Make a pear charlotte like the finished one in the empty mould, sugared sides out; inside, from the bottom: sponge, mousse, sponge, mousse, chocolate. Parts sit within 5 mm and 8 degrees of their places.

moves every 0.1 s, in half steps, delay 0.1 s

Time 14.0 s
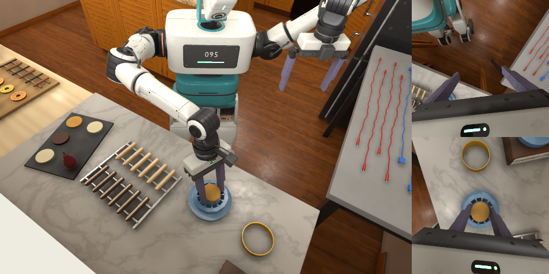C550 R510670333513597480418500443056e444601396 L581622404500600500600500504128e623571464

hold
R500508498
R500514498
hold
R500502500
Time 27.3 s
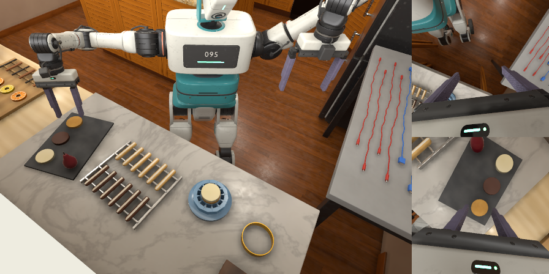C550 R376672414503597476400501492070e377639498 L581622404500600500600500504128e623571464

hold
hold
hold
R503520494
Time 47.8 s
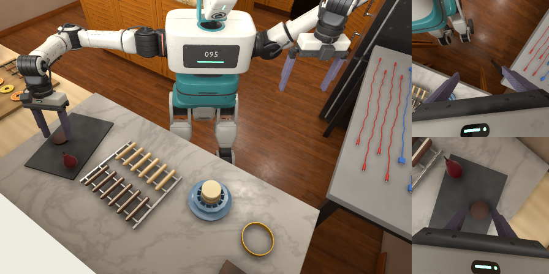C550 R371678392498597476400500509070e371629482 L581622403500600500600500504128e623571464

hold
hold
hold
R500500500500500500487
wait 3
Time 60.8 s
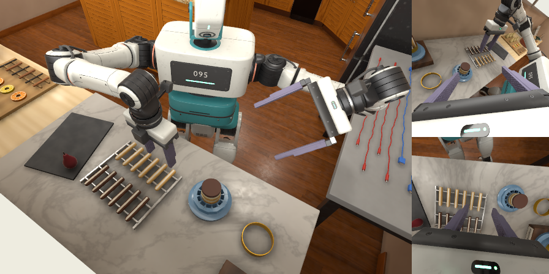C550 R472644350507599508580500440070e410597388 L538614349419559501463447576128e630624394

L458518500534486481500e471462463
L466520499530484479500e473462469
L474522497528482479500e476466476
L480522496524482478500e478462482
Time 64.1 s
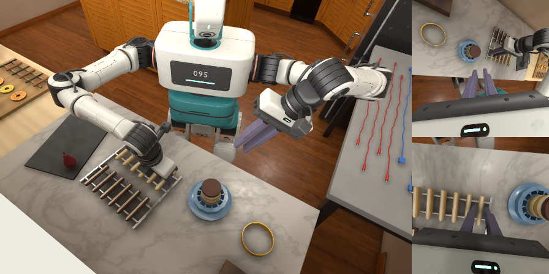C550 R472679351512598517579500439027e405615386 L525625345453588508413453515018e612597380

hold
R500500500
hold
R500500500500500498483
hold
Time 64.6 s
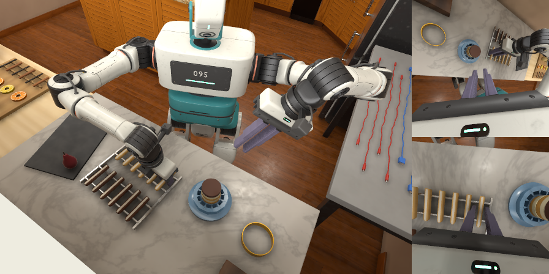C550 R472680351513598517579500439027e405616386 L525625345453588508413453515018e612597380

hold
hold
hold
hold
R500496500
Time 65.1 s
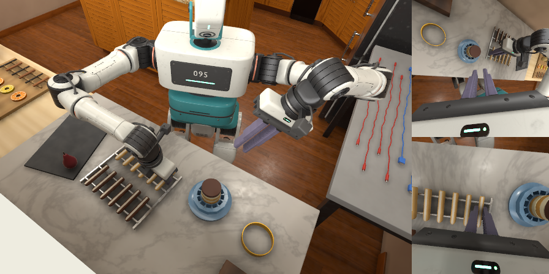C550 R472680351513598517579500439014e404616386 L525625345453588508413453515018e612597380

R500470498 L496500500
R498442496500506500500 L490500501e494490499
R496428498502532500500 L482500504
R496428500506562501500 L475500506
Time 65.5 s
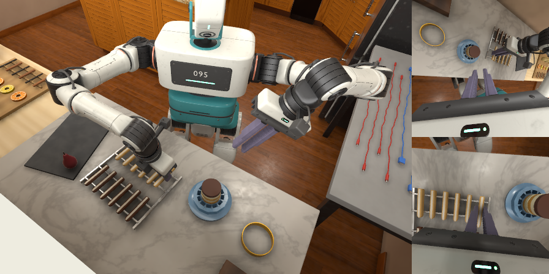C550 R472671350514598516576500435014e405613386 L524625345453588508413453515018e612596380

R500448502510582499500 L469500507
R502474502513592495500e469482527 L463500506
R500486504517596494500e465486531 L457500506
R500484504519596492500e467488529 L455500508
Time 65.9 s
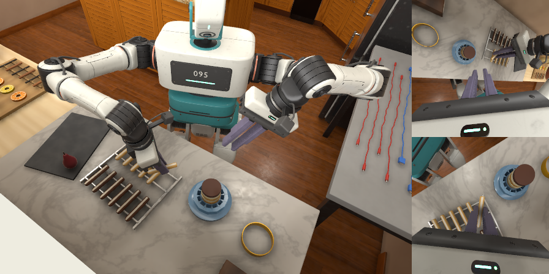C550 R472662351525596511523505403014e400607391 L516625347454588508413453515018e608594378

R502484502523594492500 L455500510
R502484504527594491500 L455500510
R500484504529594489500 L453500508
R500484504531592487500 L453500508
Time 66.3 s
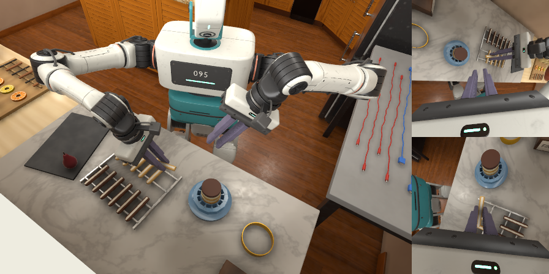C550 R472658352537593506454524414014e393605397 L506625349454588508413453515018e602591374

R500482504535590487500e473490534 L453500508
R500482502538590486500e477484534 L455500508
R500482502540588484500 L455500508
R500484504542586482500 L453498508
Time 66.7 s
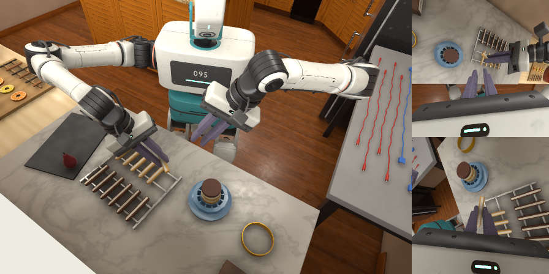C550 R472655352549587500417547472014e387603404 L496625350454588508413453515018e595589372

R500484504546584482500 L453498508
R500482504550582481500 L455500508
R500482504552580479500 L457502508e466486497
R500482504554578477500 L459502508
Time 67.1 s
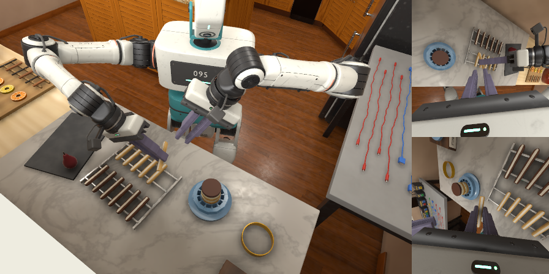C550 R472651353560580495429556543014e382602411 L486625352454588508413453515018e587587369

R500482504557576475500e485492531 L465508507
R500482502559574476500 L474516503
R500482504561572476500 L484520502
R500482504561568476500 L488520503
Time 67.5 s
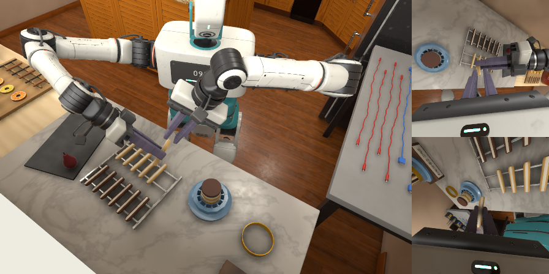C550 R472647354570571491478533592014e378601418 L479627353454588508413453515018e581585368

R500486504550552479500 L490520503
R498490502536536483500 L490520503
R500496500519520492500 L490520501
L490518501
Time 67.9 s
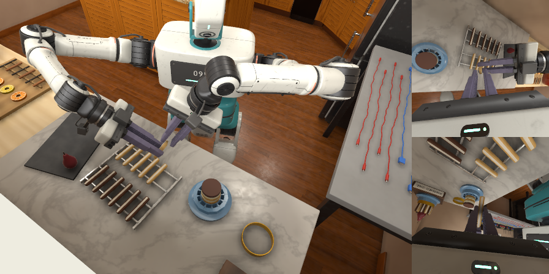C550 R472644354576564487516501599014e376601423 L477632354454588508413453515018e580586367

R500500500500500500500 L494514501
L496512502
hold
L498502500
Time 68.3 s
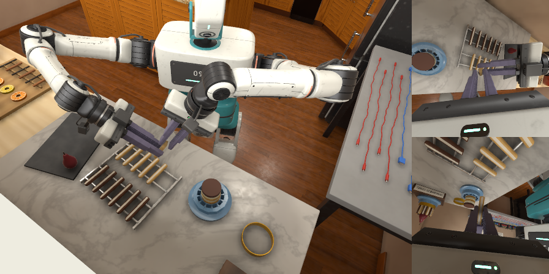C550 R472644354576564487517500599014e376601423 L475635354454588508413453515018e579587366

hold
hold
L500500500500500500490
hold
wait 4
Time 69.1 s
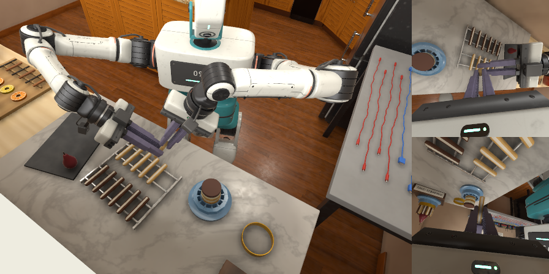C550 R472644354576564487517500599014e376601423 L475635354453588508413453515009e578587366

hold
L502500500500500498497
L502500500500500498504
hold
L500500500500500500500
hold
hold
R500500500500500500513
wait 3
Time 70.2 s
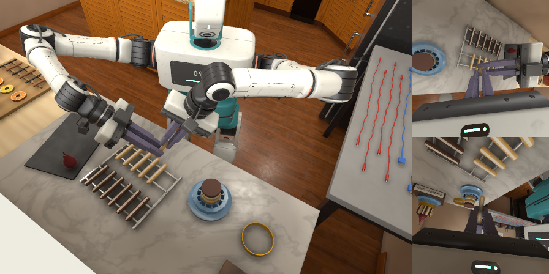C550 R472644354576564487517500599020e376601423 L475635354454588508413453515009e578587366

hold
hold
R490490503 L508494499
R469474505 L520488496
R462474500485486507500 L533484493494512499500
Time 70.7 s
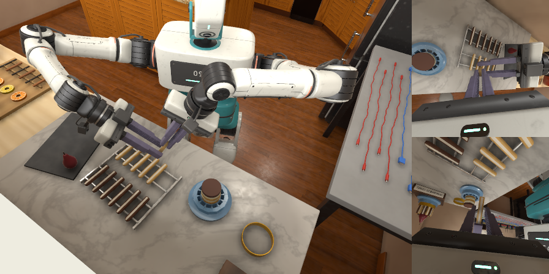C550 R471643355576564487517500599027e376601424 L476634354454588508413453515009e579587366

R469490489462460516500 L541488490482534496500
R480506480447442525500 L542494486475550494500
R488516477443436527500 L540498484471558491500
R490518477443432525500e520496462 L540500486471562491500
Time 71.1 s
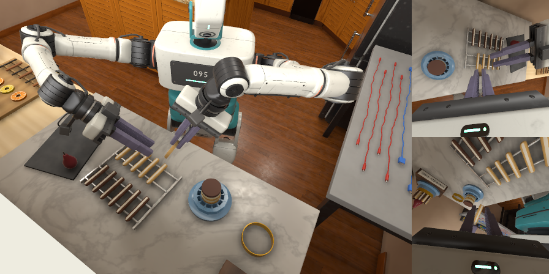C550 R464640353571569490490525596027e376602423 L484632352457590507418458539009e583588367

R490518475444430523500e520496464 L537502488471564491500
R490518475446428523500 L538500486473566491500
R490518477450428521500 L538500486475566492500
R490516475452426519500 L537500488477566492500
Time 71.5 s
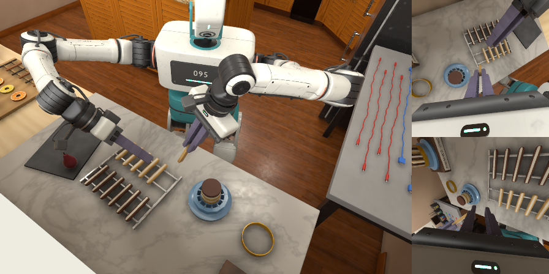C550 R462644347562578494439553559027e380602414 L492631349467594506446476581009e583590366

R490516475452422519500 L538500486479566490500e502502500
R490518475454422518500 L538500486479566490500
R490518475458420516500 L537500488481568490500
R488518477460418516500e530502465 L539500488483568490500
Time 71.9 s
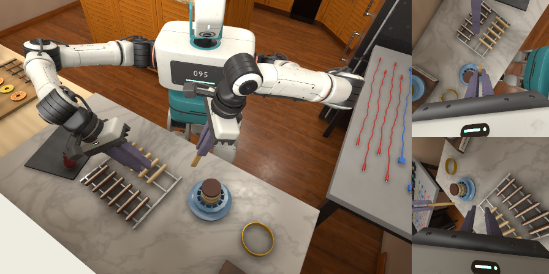C550 R460648342553585499415553495027e386604406 L501631346476597504492494599009e584592365

R490516477462418514500e531498467 L540500486485568489500
R490516475464416515500 L538500486485568489500
R488516475467414513500 L537500488487570489500e502492504
R488516475471414511500 L539498488489570487500e505482511
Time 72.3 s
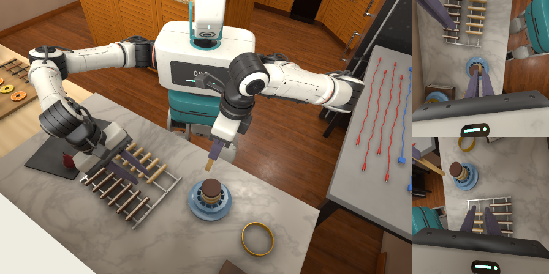C550 R458652337542591504434533432027e393604398 L509631343485599502542504590009e585594365

R490516477473412509500 L537498488491568487500e506472517
R490516477475410508500 L536502485493568487500e506470519
R488516477479410508500 L536508485495570487500e506476517
R488516477481410506500 L525526488497556490500e507490509
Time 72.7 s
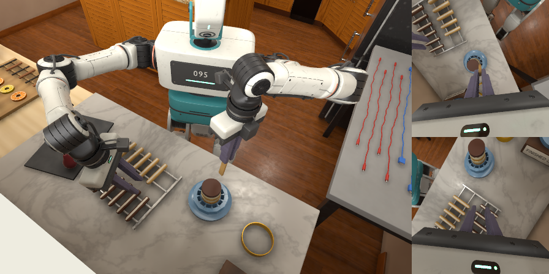C550 R455655331531595509491513401027e401606391 L518631340495600501582503556009e586588368

R490516475483410504500 L507552491498530496500e506510497
R490524475485410505500 L493566493
R490536477490412503500 L488570495500502500500
R493548485492432501500 L488562499
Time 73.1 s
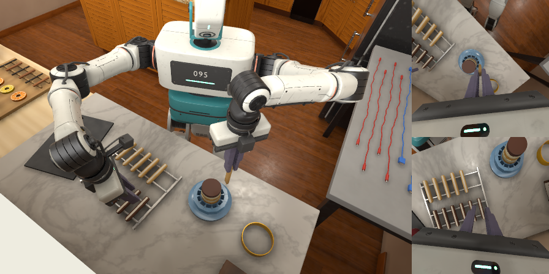C550 R453659326519597515556502417027e411608384 L520641338500600500595500532009e587590368

R499560494496464502500 L488548499
R500550500498488502500 L492530501
R502526500 L496514500
R500506500
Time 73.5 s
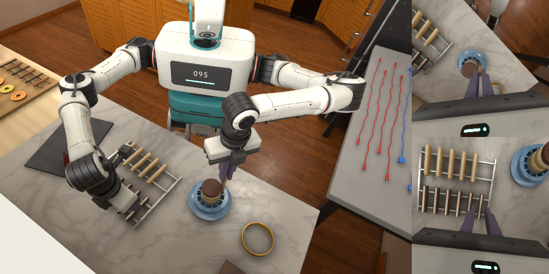C550 R452671324513598517580500440027e415613382 L518652338500600500595500532009e587594365

L500500500
hold
hold
R505518507 L500502500
R509538511
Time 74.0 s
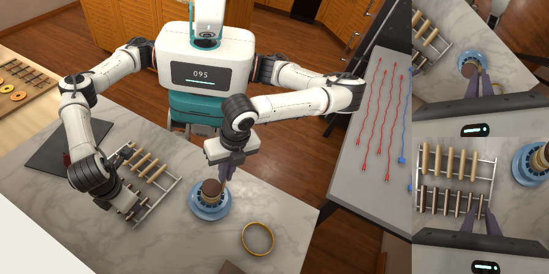C550 R452671324513598517580500439027e414614382 L518653337500600500595500532009e587594365

R505542511 L500506498
R503532506 L500508498
R502518502 L500510500
L500510500
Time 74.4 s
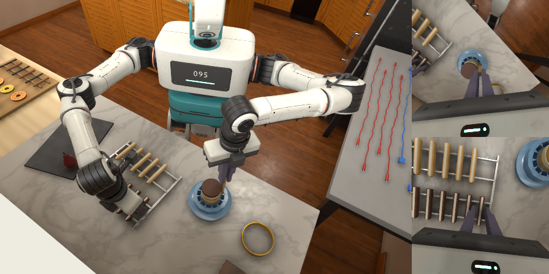C550 R453679326513598517580500439027e412617382 L518654337500600500595500532009e587595365

L500508500
hold
hold
hold
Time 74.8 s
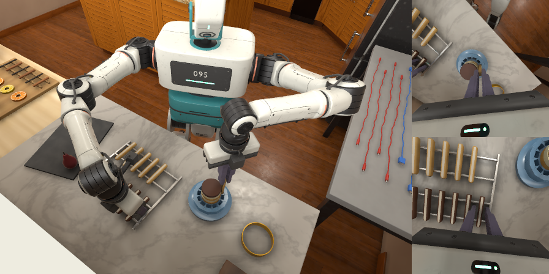C550 R453680326513598516580500439027e412618382 L518655337500600500595500532009e587596365

R500500500500500500483 L500508500
L500516500
L500518500
L500514500
hold
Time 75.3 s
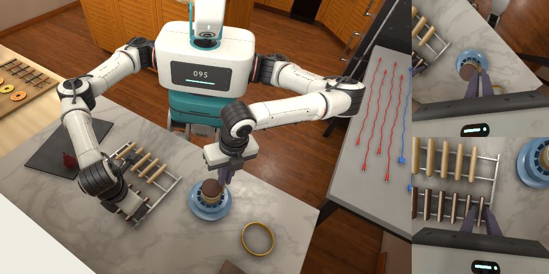C550 R453680326513598516580500439027e412618382 L518658337500600500595500532009e587597364

hold
hold
R502500500500500500496
hold
hold
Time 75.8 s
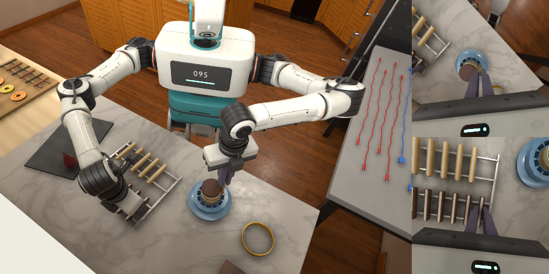C550 R454680326513598516580500439014e412618382 L518659337500600500595500532009e588597364

hold
L500504500500500500510
L500504500500500500508
hold
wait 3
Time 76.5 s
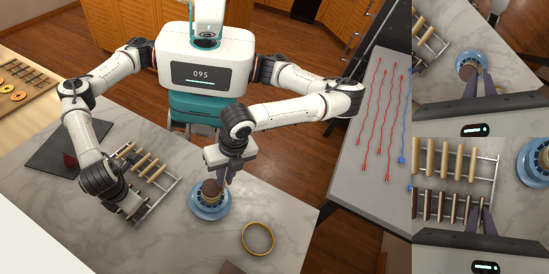C550 R454680326513598516580500439014e412618382 L518659337500600500595500532017e588597364

R498484500 L500490500
R496456498 L500478500
R500434500502518500500 L498462502500494500500e495476508
R507424509504548500500 L492446503500484502500
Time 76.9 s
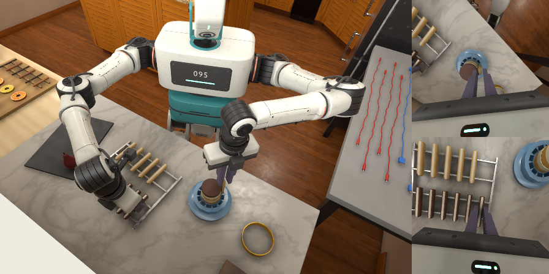C550 R453674326513598516578500438014e412616382 L518656337500600500595500533017e587597364

R511436515506574499500 L483446506501468506500
R512462521511588495500e459480526 L475464512503450508500
R516482522517594494500e459486528 L471478513505438511500
R516484524519596494500 L469482513507436511500
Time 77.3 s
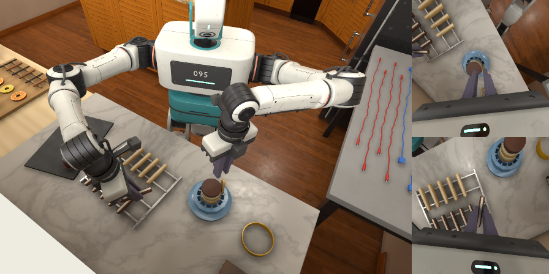C550 R456662329523597512532504405014e407609386 L513646339495600501581504559017e586591366

R518484524521596492500 L469480511509438511500
R516484524525596490500 L469480513509438511500e497482510
R516484522529596489500 L469480513511438511500e497480512
R516484524529594489500 L469480513513438511500
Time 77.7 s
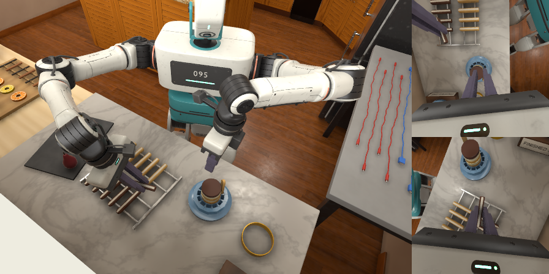C550 R459659335535593507462521410014e398607393 L506642342486599502544504590017e585588368

R516484524533592487500 L471480513513438509500
R516484524536590485500 L471480513515438510500
R516482522540588484500e470488535 L469480513517438510500
R516482524542588482500 L469480513517438508500
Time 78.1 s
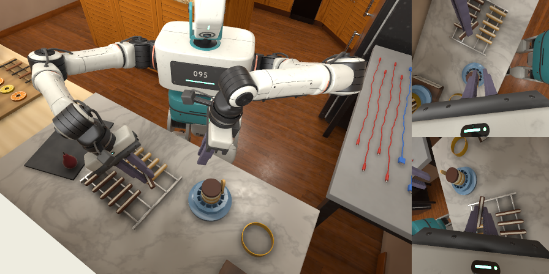C550 R463655340547588501418544463014e390606400 L500637345477597504498495600017e584584370

R516482524546586482500 L469480511517438508500
R514482523548584481500 L469480511519440510500
R516482522550582479500 L471480513521440510500e497480514
R516484524552580477500 L471478513523440508500e494478516
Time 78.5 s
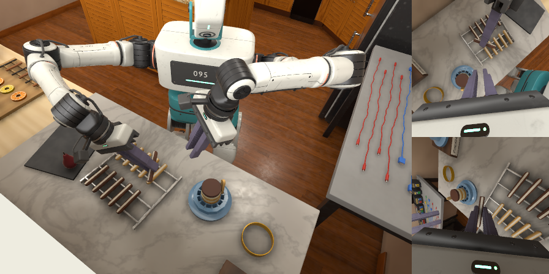C550 R466651345558581496425556535014e384604408 L493633347468595505454480586017e583581372

R514482523554578477500 L469478513525440506500e493482513
R514482523557576475500 L469480513525442506500e493484511
R516482524561572474500 L469480513525442508500e495482512
R516480524563570474500 L471480513527442507500e497482514
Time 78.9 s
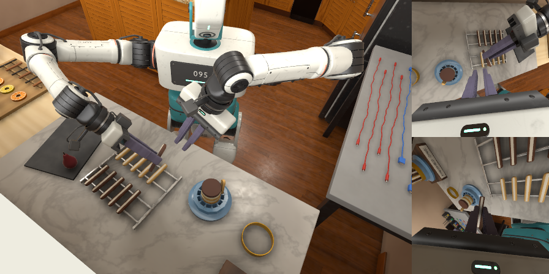C550 R470647350568572490472538588014e379603416 L486628350461592507423463552017e581577375

R512484521557560475500 L471488511525450506500e493486509
R508488517544544480500 L471504509520464506500e492494503
R505492509527528487500 L473520507512478503500
R504498502513512495500 L477530506
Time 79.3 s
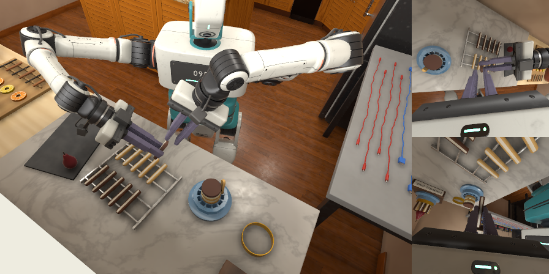C550 R472644354575565487514503599014e376602422 L479628353454589508413453517017e580574377

L482532504502498500500
R500500500 L486530503
L490522501
hold
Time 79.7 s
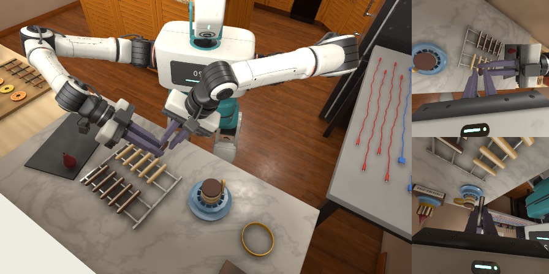C550 R472644354576564487517500598014e376602423 L476634353454588508413453514017e577575375

hold
hold
hold
L500500500500500500490
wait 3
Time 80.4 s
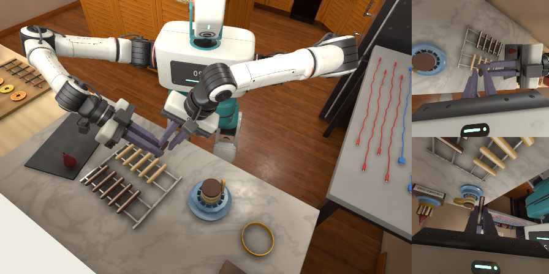C550 R472644354576564487517500599014e376602423 L475635353454588508413453515017e577575375

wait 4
R500500500500500500513
hold
hold
hold
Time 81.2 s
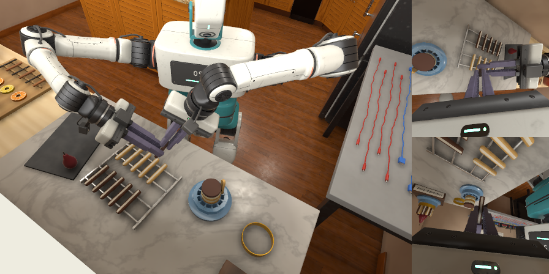C550 R472644354576564487517500599016e376602423 L475635353454588508413453515009e577575375

hold
hold
R488490503 L506496499
R469474505498498500500 L516490498
R465474505485484507500 L526486497494508499500
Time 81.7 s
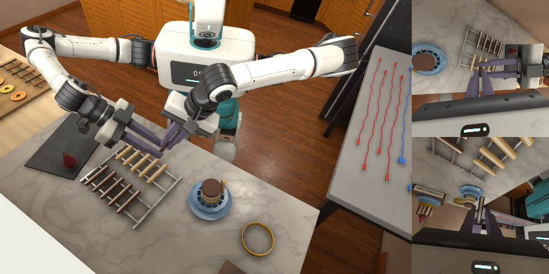C550 R471643355576564487517500599027e376602424 L476634353454588508413453514009e577575375

R476490504462462516500 L537486494486524497500
R488506501446444523500e507494489 L541490492480538494500
R494516499441436526500 L539496492477546492500
R498518500443432527500 L537500492475552490500
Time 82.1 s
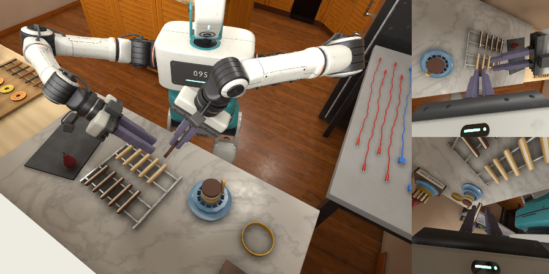C550 R466641355572569489490525596027e375602424 L483632352457590507416457533009e582576375

R498518500445430525500 L537502492477554490500e502504496
R498518498448428523500 L535500493477556490500
R498518498450426521500 L537500494477556490500
R500518500452424519500 L537500494479556490500
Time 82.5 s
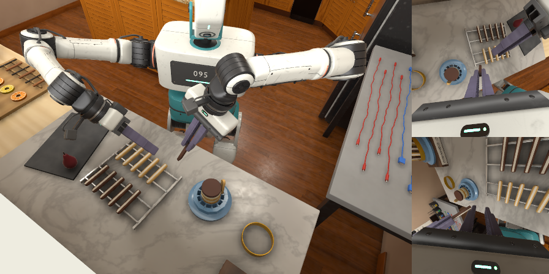C550 R465644355562578494439553559027e378602418 L491631350467594506435473571009e583577375

R498516498454424520500 L537500492483556488500
R498516498456422518500e517498473 L537500492483558488500
R498518500458420516500e516498475 L535500493483558488500
R498518500460418514500 L535498493485558489500
